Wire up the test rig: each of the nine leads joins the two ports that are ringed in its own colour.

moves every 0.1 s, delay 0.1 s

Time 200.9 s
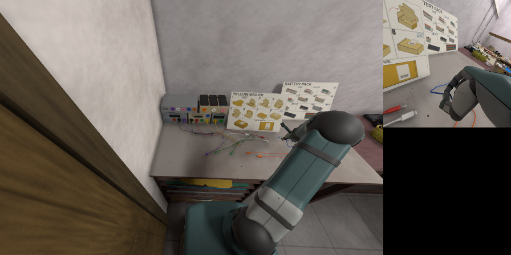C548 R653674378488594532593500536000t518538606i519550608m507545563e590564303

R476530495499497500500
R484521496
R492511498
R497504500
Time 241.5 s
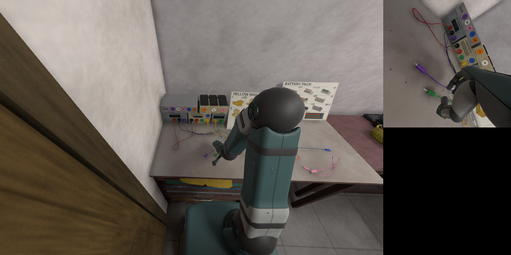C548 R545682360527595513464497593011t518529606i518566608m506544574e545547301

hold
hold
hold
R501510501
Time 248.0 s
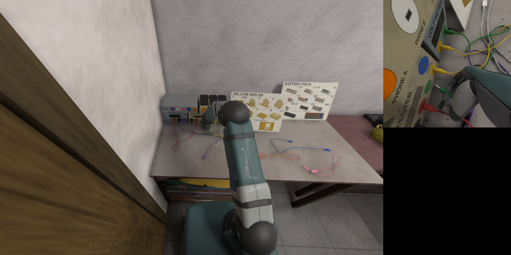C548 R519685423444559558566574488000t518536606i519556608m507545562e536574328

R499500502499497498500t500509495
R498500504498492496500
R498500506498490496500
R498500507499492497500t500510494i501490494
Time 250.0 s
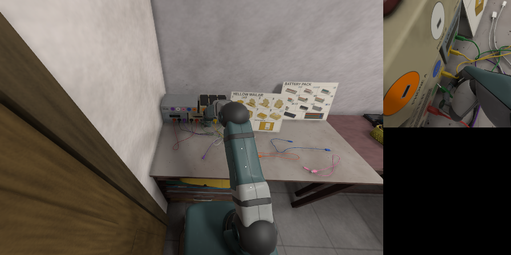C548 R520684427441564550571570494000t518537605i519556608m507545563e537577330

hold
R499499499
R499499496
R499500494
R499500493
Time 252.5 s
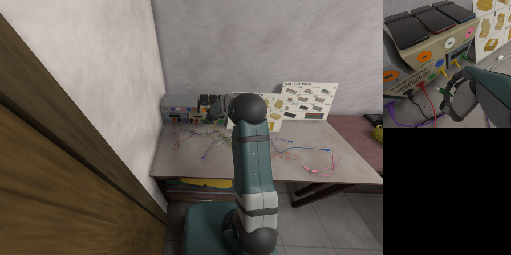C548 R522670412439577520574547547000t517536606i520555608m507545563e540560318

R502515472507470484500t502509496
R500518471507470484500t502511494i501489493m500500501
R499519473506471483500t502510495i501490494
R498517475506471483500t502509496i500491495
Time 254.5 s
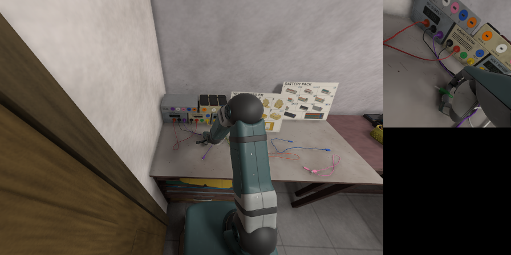C548 R524692385491600500499500600002t517534607i518557609m507545563e537561318

Rt500495500i499505499m500498507
Rt501500500m500499508
R500499500m499500506
Rm499500504
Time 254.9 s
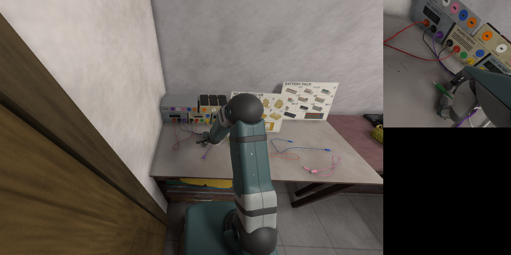C548 R524692385491600500499500600010t517529607i518564608m507543570e537561318

R500499500m500500502
Rm500500502
hold
R498501499i500499500
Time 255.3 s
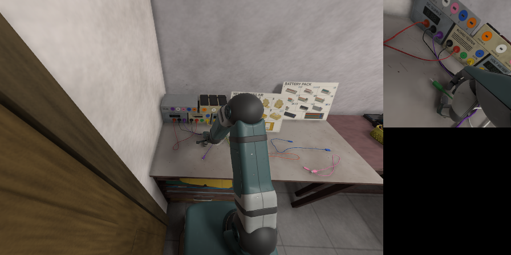C548 R524692385491600500499500600008t518530607i518564608m506543573e537561318

R497502499500499500500t500505500i501495500
R497502499
R498501500i501495500
Ri500495500
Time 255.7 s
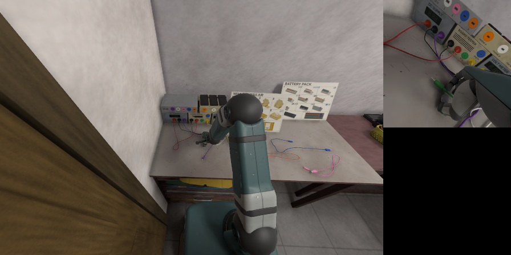C548 R523693385491600500498500600003t518534607i518560608m506543574e537561318

Ri500495500
Rt500501500i500495500
Rt500502500i501495500
Rt500503500i501496500
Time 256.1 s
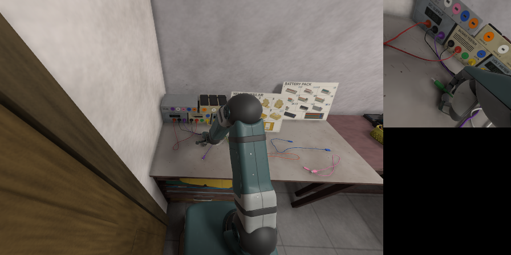C548 R522693385491600500498500600000t518536607i519555608m506543574e537561318

Rt500504500
Rt500494500i499510500
Rt499490500i498514500
hold
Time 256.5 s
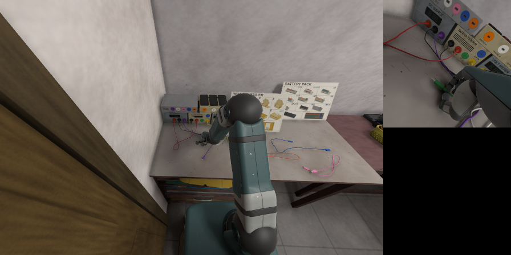C548 R522693385491600500498500600000t518538607i519554608m506543574e537561318

Rt500495500
hold
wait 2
R500499500
hold
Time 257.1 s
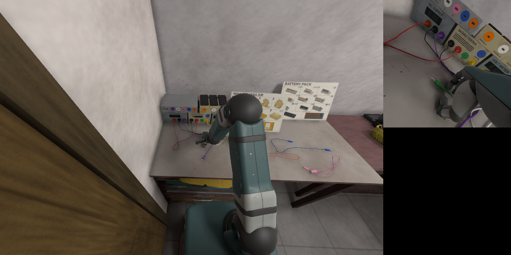C548 R522693385491600500498500600011t518528607i518566608m506543574e537561318

hold
R500499500
hold
R500499500
hold
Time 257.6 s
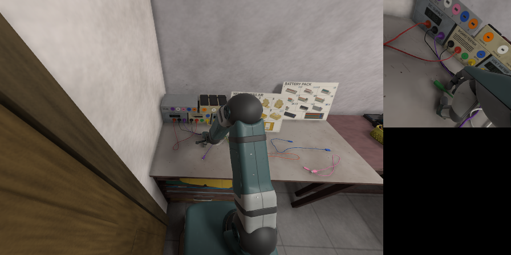C548 R522692385491600500498500600011t518528607i518566608m506543574e537561318

hold
R495499499500502502500
R491499498500504505500
R489500497500505506500
R489502498500505506500t500505500i500495500
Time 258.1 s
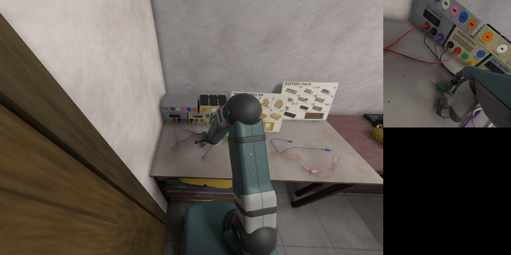C548 R520692385487599500502500600011t518528607i518566608m506543574e536561318

R492503499
Ri501494500
Ri501494500
R499500500i501494500
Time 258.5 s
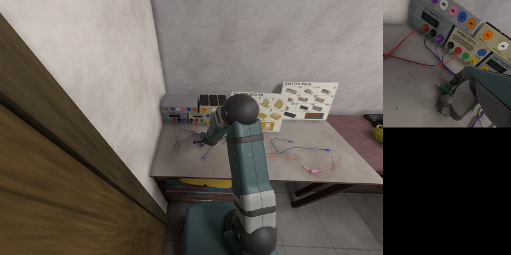C548 R517693384483599501506500600004t518533607i518561608m506543574e535562318

Rt500501500i500494500
Ri500499499
Rt500501498i500498498
Rt501503497i501496497m500500497
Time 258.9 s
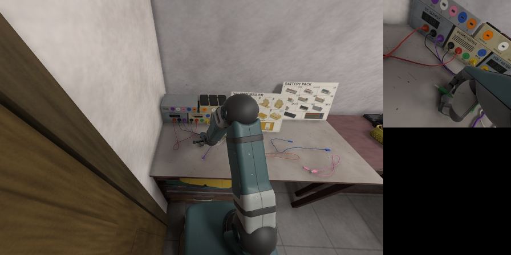C548 R517693385483599501506500600002t517533607i518557609m506543574e534562318

Rt501505497i501494497
Rm500500497
R500500500500501501500i501494498m500500497
R500500499500504503500t500504499i501495498m500500497
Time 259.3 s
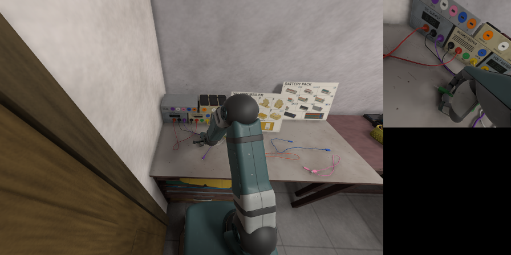C548 R517693384483598501506500600000t518534605i519555608m506543571e534562318

R500500499501509507500t500503499m500500497
R500500499502515512500i501496498m500500497
R501501499503519516500t500502499m500500497
R501501499505520518500m500500497
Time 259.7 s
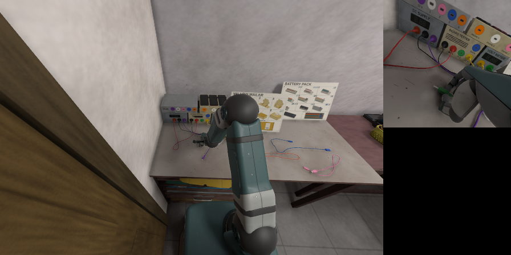C548 R516693384471596506521500598000t518534606i519555608m506543567e535562319

R501501499507519519500i500497498m500501498
R501501499506515516500
R501501499505511512500
Rm500500501
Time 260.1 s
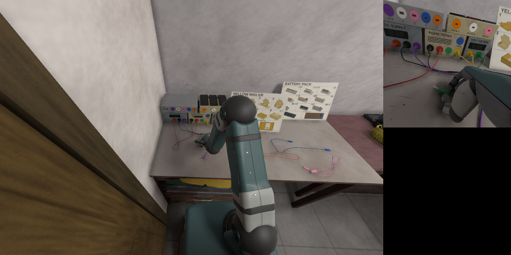C548 R516693385454586521542500591000t517534606i519556608m506544565e535565321

R500500500501502502500
hold
hold
Rt500501500i500497499
Ri500499500
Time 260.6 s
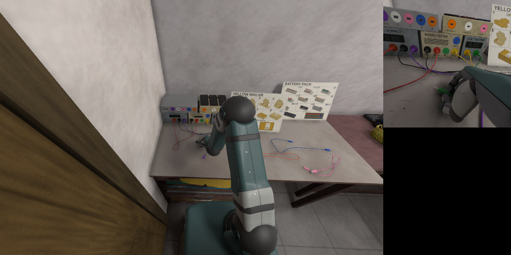C548 R516693385451583525546500589001t517534606i519556608m506544565e535566322

Rt500499500i500501500
Rt500496501i500503500
Rt500494501i499505499
Rt500492501i499509499m500500502
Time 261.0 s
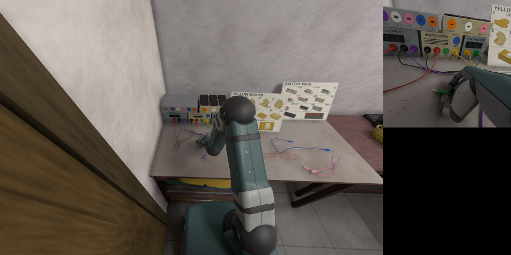C548 R516692385451583525546500589004t517532607i518558608m506544566e535565322

Rt500493501i499507500m500500506
Rt500495500m500500506
Rt500497499i500501500m500500506
hold
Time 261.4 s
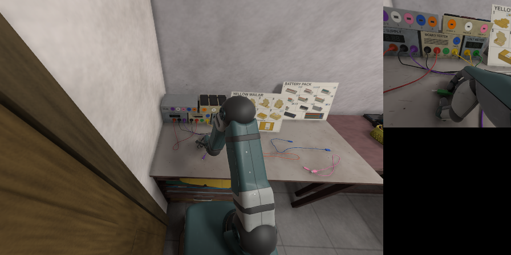C548 R516692385451583525546501589015t518525607i517565608m506544571e535565322

Rt499501499i500499499
R501495500t500504499i501497499m500500499
R503490499m500500497
R509486495501502500500
